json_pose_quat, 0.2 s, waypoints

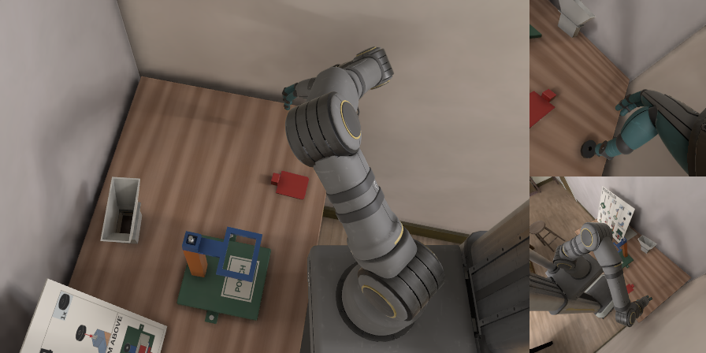R 166 -419 128, 1 2 -100, 94 -34 0, 64, tips 13 1 104, 18 78 105, 3 78 106. Base. Camera 297 197 1166, -4 -40 -91, -100 1 3
{"arm": {"position": [0.166, -0.419, 0.128], "rotation": [0.004, -0.819, -0.574, -0.008], "gripper": 0.064, "thumb": [0.013, 0.001, 0.104], "index": [0.018, 0.078, 0.105], "middle": [0.003, 0.078, 0.106]}, "base": [0.000, 0.000, 0.000]}

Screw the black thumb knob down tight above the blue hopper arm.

{"arm": {"position": [0.155, -0.436, 0.080], "rotation": [-0.001, -0.875, -0.484, -0.004], "gripper": 0.065}}
